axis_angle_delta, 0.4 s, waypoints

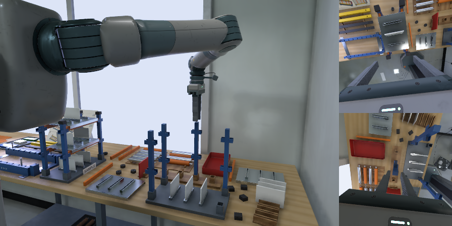R 690 -361 1132, 0 0 -100, -100 3 0, 37. L 497 343 1310, 0 0 -100, 0 -100 0, 128. Base. Camera -381 -622 1342, 92 35 -17, 35 -94 0

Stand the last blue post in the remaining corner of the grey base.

right position: 0.1 -0.1 -6.8; rotation: 0.09 0.29 -0.95 0.5
left position: 0.0 0.0 0.0; rotation: 0.11 0.99 0.02 0.1
base: 0.0 0.0 0.0
